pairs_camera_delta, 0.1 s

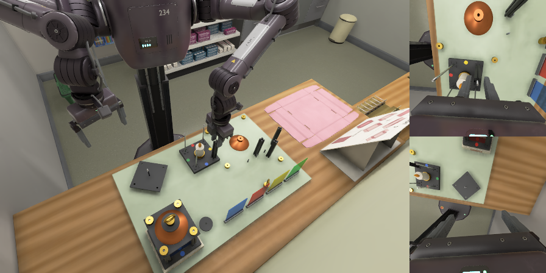R -293 -16 627, -5 62 78, -66 56 -50, 110. L 48 18 849, -6 62 78, 55 67 -49, 28. Base. Camera 818, 6 -62 -78

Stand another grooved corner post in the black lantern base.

R: position x=-1 y=-1 z=+0 rotation rx=-0.1 ry=+0.0 rz=+0.0 | L: position x=+25 y=-31 z=-27 rotation rx=+0.5 ry=-4.6 rz=-5.9 grip=+6 | base forward=+0 left=+0 turn_left=+0.0
